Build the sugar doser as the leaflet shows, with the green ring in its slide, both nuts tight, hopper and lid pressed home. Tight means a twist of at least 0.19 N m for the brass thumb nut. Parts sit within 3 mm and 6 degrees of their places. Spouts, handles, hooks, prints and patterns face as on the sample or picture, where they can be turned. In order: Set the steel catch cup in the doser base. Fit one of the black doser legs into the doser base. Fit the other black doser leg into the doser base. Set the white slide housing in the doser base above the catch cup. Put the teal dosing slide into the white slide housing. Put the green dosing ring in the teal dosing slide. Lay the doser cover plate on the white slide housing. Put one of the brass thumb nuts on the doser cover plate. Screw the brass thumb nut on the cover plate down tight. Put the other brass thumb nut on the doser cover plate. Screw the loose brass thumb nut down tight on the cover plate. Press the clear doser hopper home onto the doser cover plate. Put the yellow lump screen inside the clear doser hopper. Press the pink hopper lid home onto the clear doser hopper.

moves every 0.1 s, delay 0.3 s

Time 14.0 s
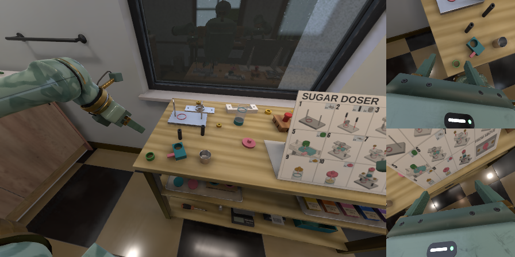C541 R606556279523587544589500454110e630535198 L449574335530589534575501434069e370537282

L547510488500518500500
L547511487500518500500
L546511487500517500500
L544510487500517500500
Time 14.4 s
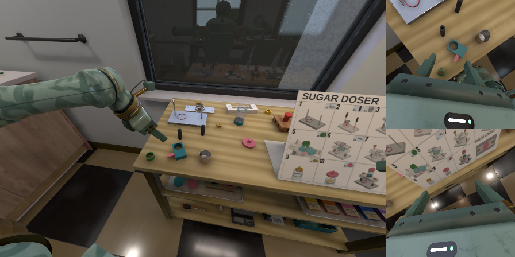C541 R606556279523587544589500454110e630534198 L470579331537590524554500416069e380536298

L542510488500516500500
L535508490500513500500
L525506492500510500500
L513502496e512499506
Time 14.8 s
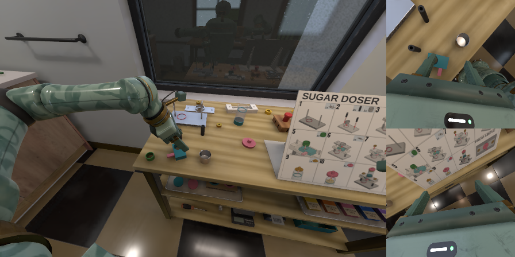C541 R606556279523587544589500454110e630534198 L490584326541590513530500405069e395538311

L504500499500501499500
hold
hold
hold
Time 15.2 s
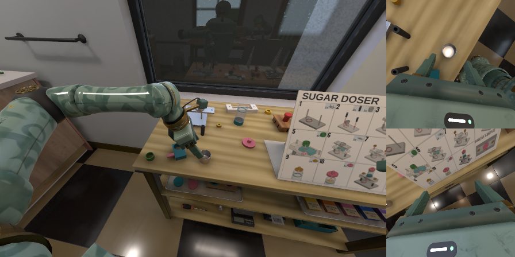C541 R606556279523587544589500454110e630534198 L501587323542590506515500401069e406539317

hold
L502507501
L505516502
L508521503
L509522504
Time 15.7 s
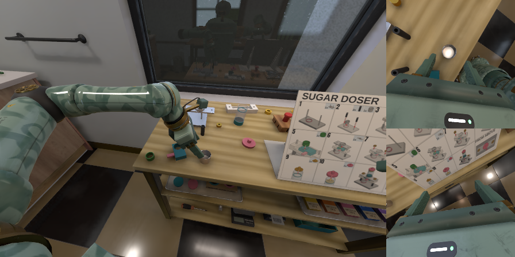C541 R606556279523587544589500454110e630535198 L502587323543590506515500401069e405539317

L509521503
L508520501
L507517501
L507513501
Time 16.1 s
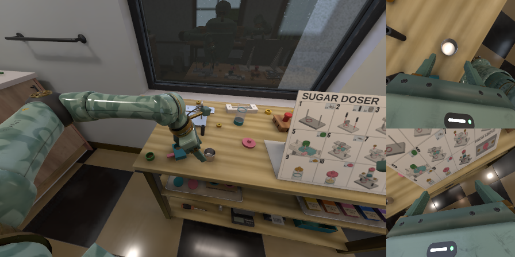C541 R606556279523587544589500454110e630535198 L505596324543590506515500401069e409544318

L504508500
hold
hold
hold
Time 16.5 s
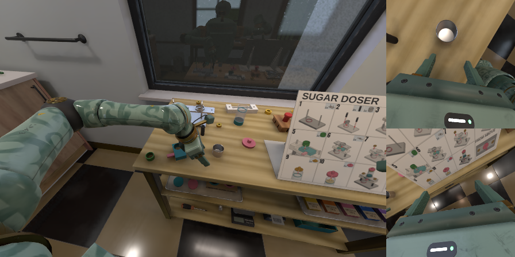C541 R606556279523587544589500454110e630535198 L508604325543590506515500401069e412549319

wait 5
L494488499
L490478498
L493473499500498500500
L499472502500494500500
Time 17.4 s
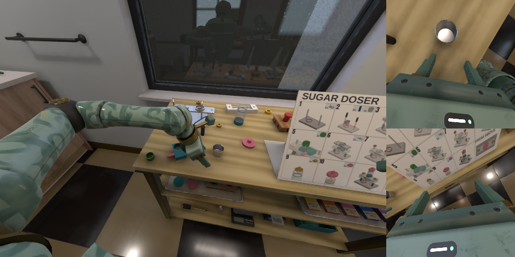C541 R606556279523587544589500454110e630535198 L509604325543590506515500401069e413549319

L511478507500489500500
L522486510500485500500
L523491509500486500500
L518493507500489500500
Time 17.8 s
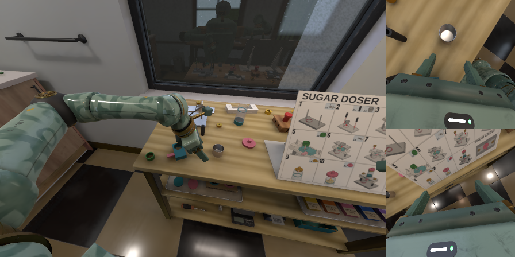C541 R606556279523587544589500454110e630535198 L506594325543590508519500402069e410543319

L509496503500494500500
hold
hold
L503507502
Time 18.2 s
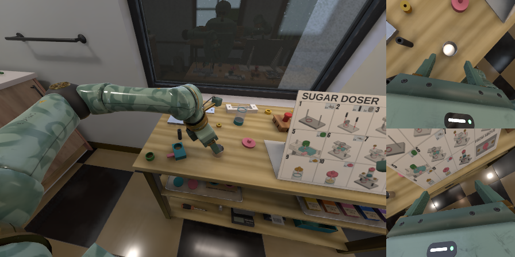C541 R606556279523587544589500454110e630535198 L515589329540590517538500408069e420539322

L506514505
L508519506
L508520506
L508519505
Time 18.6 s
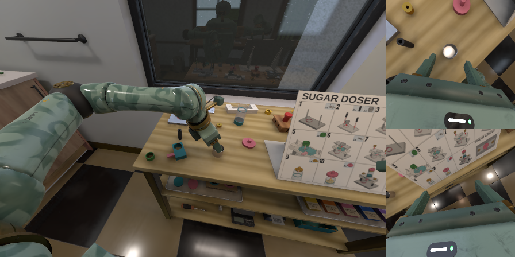C541 R606556279523587544589500454110e630535198 L516590330540590518540500408069e422540323

L508518504e509508501
L507516502
L506513502
L503507501
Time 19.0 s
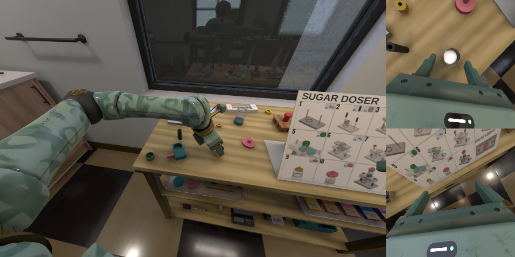C541 R606556279523587544589500454110e630535198 L520599332540590517540500408069e425545323

hold
hold
hold
L500499500500500500460
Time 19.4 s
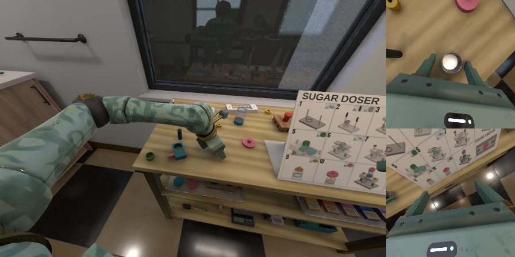C541 R606556279523587544589500454110e630534198 L522604333540590517540500408069e428548323

L500499500500500500460
L500499499500500500460
L500499499500500500490
L500499499500500500490
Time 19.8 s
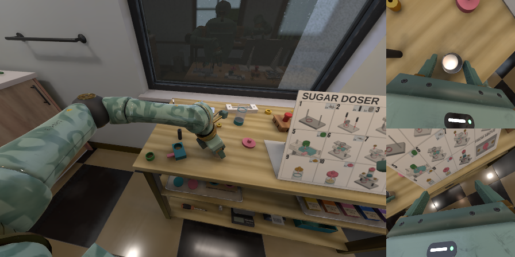C541 R606556279523587544589500454110e630534198 L522604333540590517540500408047e428548323

L500499500500500500490
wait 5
L499489500500499500500
L498478502500497500500
L493472508500490500500
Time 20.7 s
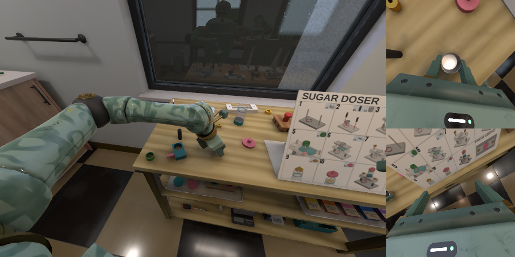C541 R606556279523587544589500454110e630534198 L522604333540590517540500408042e428548323

L488470515500482500500
L484469521499475500500
L482471524499472500500
L480475527500471500500
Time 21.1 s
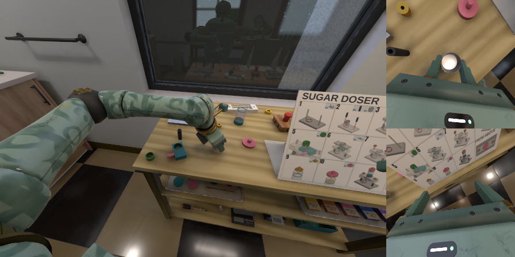C541 R606556279523587544589500454110e630534198 L521597335538590520546500411042e427543324

L478480529500470500500
L476487530500470500500
L475492532500471500500
L475498533499471500500
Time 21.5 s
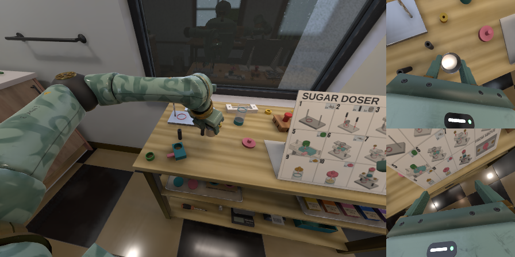C541 R606556279523587544589500454110e630535198 L513584346528590534578500437042e425533323

L475503532499470500500
L475509531500470501500
L476513529500471501500
L478517526500472500500e513501502
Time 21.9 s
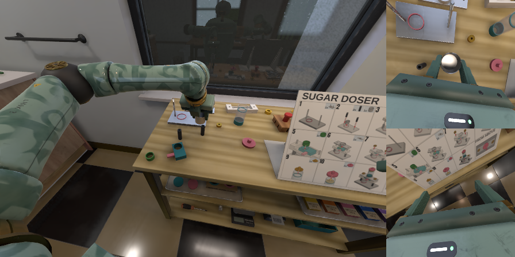C541 R606556279523587544589500454110e630535198 L503581360511590542597499477042e425528323

L479520525500473500500
L483517519500478500500
L488514513500484500500
L494507507501491500500
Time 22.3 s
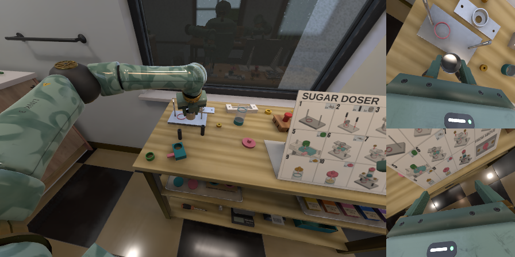C541 R606556279523587544589500454110e630534198 L492587373491590542598500522042e429528324

hold
L500500499500500500500
hold
L499500501
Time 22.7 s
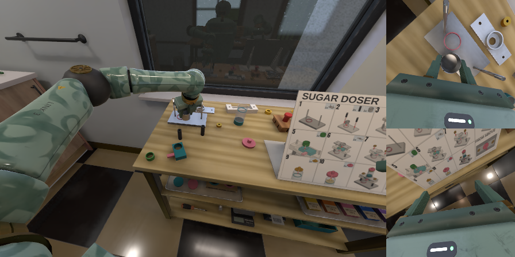C541 R606556279523587544589500454110e630535198 L486592379480590539589500546042e434531324

L495502508
L491505517500501501500
L488507524
L487508526500501501500
